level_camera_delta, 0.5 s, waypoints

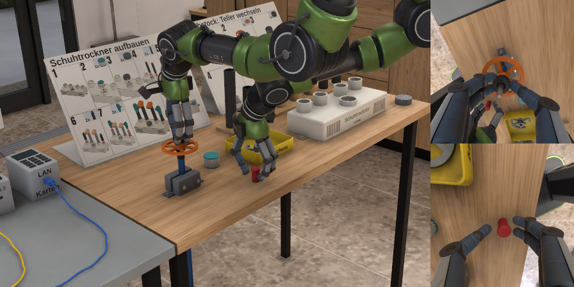R 65 657 1311, 6 100 -4, 78 -7 -62, 35, tips 0 -27 145, 12 26 146, -12 25 147. L -108 547 1290, 3 100 -8, -39 9 92, 22, tips 0 20 146, 12 -19 147, -12 -19 147. Base. Camera 685, -2 41 91, 100 5 0

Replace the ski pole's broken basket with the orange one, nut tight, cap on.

R500500500500501501500t500500500i500501500m500500500 L501501500500530500481t500463478i500530485m500529486 B500500500
